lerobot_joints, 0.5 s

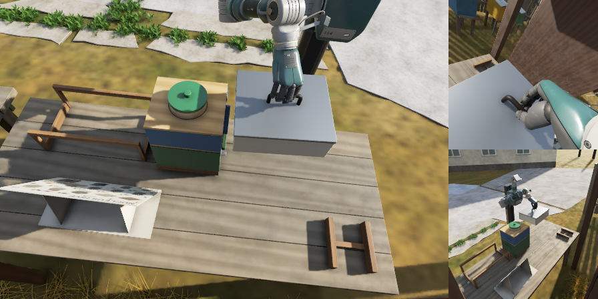R joints 109 53 -77 83 90 -83 17, 607 -242 459, -1 4 -100, 96 27 0, 3, tips 16 37 124, 21 56 126, 5 54 124, -13 51 121, -28 51 110. Torso joints 619. Base. Camera 1147 -398 1052, -50 0 -87, -10 99 5
{"j1.pos": 109.1, "j2.pos": 53.1, "j3.pos": -76.6, "j4.pos": 83.2, "j5.pos": 89.6, "j6.pos": -83.4, "j7.pos": 16.9, "grip.pos": 3, "thumb_x.pos": 16.2, "thumb_y.pos": 36.9, "thumb_z.pos": 123.8, "index_x.pos": 20.9, "index_y.pos": 55.6, "index_z.pos": 126.0, "middle_x.pos": 4.9, "middle_y.pos": 53.6, "middle_z.pos": 124.5, "ring_x.pos": -12.8, "ring_y.pos": 50.6, "ring_z.pos": 121.1, "little_x.pos": -27.8, "little_y.pos": 50.8, "little_z.pos": 109.5, "t1.pos": 619.4, "forward.pos": 0.0, "left.pos": 0.0, "turn_left.pos": 0.0}

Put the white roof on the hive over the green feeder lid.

{"j1.pos": 115.0, "j2.pos": 54.9, "j3.pos": -72.6, "j4.pos": 66.8, "j5.pos": 90.6, "j6.pos": -93.2, "j7.pos": 0.8, "grip.pos": 0, "thumb_x.pos": 18.1, "thumb_y.pos": 77.0, "thumb_z.pos": 100.8, "index_x.pos": 19.4, "index_y.pos": 30.1, "index_z.pos": 113.2, "middle_x.pos": 4.7, "middle_y.pos": 43.8, "middle_z.pos": 119.1, "ring_x.pos": -11.8, "ring_y.pos": 43.6, "ring_z.pos": 118.7, "little_x.pos": -27.7, "little_y.pos": 51.1, "little_z.pos": 109.5, "t1.pos": 619.8, "forward.pos": 0.0, "left.pos": -0.1, "turn_left.pos": 0.0}
